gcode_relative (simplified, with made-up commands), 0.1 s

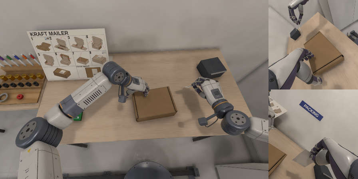R 545 -211 181, 63 12 -77, 75 14 64, 0, tips 15 43 123, 21 53 126, 4 54 125, -12 50 121, -27 50 109. L 543 72 116, 0 11 -99, -13 99 11, 81, tips 15 1 124, 21 -95 125, 4 -95 125, -12 -95 121, -27 -94 107. Base. Camera 253 86 728, 47 -1 -88, -5 -100 -2

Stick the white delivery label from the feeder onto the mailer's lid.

T1 G91 G1 X-5.2 Y22.0 Z-3.2 A0.6 B-2.4 C-0.3 S0.0
T2 G91 G1 X0.0 Y0.0 Z0.0 A0.0 B0.0 C0.0 S80.6
